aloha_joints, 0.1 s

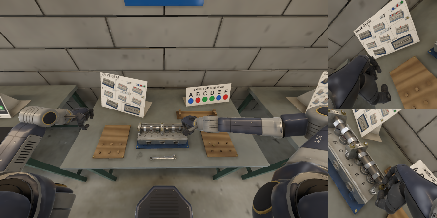R joints 49 86 -122 108 36 -37 66, 462 -137 146, 0 0 -100, 91 42 0, 9, tips 18 29 106, 18 64 108, 6 44 68, -10 40 59, -22 41 52. L joints 93 63 -81 106 60 -68 9, 447 403 243, 0 0 -100, -100 -1 0, 20, tips 17 -22 106, 17 -72 108, 6 -43 74, -10 -40 66, -22 -39 60. Torso joints 684. Base. Head 0 49. Camera 111 1 742, 66 0 -75, 0 -100 0
[1.618, 1.105, -1.422, 1.853, 1.049, -1.183, 0.163, 0.21, 0.017, -0.022, 0.106, 0.017, -0.072, 0.108, 0.006, -0.043, 0.074, -0.010, -0.040, 0.066, -0.022, -0.039, 0.060, 0.848, 1.506, -2.133, 1.883, 0.631, -0.650, 1.148, 0.10, 0.018, 0.029, 0.106, 0.018, 0.064, 0.108, 0.006, 0.044, 0.068, -0.010, 0.040, 0.059, -0.022, 0.041, 0.052, 0.684, 0.000, 0.000, 0.000, 0.001, 0.851]

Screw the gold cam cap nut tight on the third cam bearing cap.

[1.618, 1.105, -1.422, 1.852, 1.049, -1.183, 0.163, 0.22, 0.017, -0.022, 0.106, 0.017, -0.072, 0.108, 0.006, -0.043, 0.074, -0.010, -0.040, 0.066, -0.022, -0.039, 0.060, 0.837, 1.564, -2.160, 1.870, 0.699, -0.550, 1.064, 0.10, 0.018, 0.030, 0.107, 0.017, 0.064, 0.108, 0.006, 0.044, 0.074, -0.010, 0.040, 0.062, -0.021, 0.039, 0.058, 0.684, 0.000, 0.000, 0.000, 0.001, 0.851]
